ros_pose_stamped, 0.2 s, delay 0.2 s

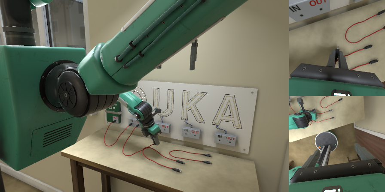R 370 -338 490, 0 0 -100, 0 -100 0, 110. L 569 -163 71, 37 -16 -91, -40 -92 0, 11. Camera -210 -586 532, 82 52 -23, 54 -84 0
right_pose: {position: {x: 0.3701, y: -0.3382, z: 0.4903}, orientation: {x: -1.000, y: 0.000, z: 0.001, w: 0.001}}
right_gripper: {position: 0.1100}
left_pose: {position: {x: 0.5692, y: -0.1632, z: 0.0710}, orientation: {x: 0.958, y: -0.199, z: 0.203, w: 0.042}}
left_gripper: {position: 0.0107}

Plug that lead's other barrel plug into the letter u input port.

right_pose: {position: {x: 0.3705, y: -0.3384, z: 0.4901}, orientation: {x: -1.000, y: 0.000, z: 0.001, w: 0.001}}
left_pose: {position: {x: 0.5912, y: -0.1366, z: 0.0876}, orientation: {x: 0.975, y: -0.061, z: 0.212, w: 0.012}}
left_gripper: {position: 0.0000}
